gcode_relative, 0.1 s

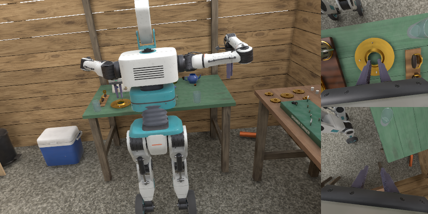R 280 -541 1006, 0 0 -100, 87 -49 0, 46. L 534 316 817, 0 0 -100, 1 100 0, 24. Base. Camera -1354 -99 1619, 89 4 -45, -1 -100 -10

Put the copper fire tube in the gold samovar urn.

T2 G91 G1 X0.0 Y0.0 Z-4.0
